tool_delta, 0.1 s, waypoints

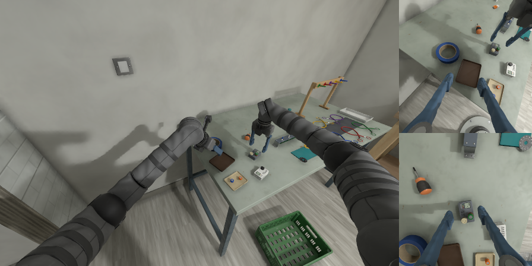R 333 567 627, 9 99 8, 66 0 -75, 64. L 65 499 531, 39 79 48, 78 -1 -62, 64. Camera 641, 0 60 80, 100 0 0

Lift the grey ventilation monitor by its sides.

R500500500500500500500 L500500500500500501500
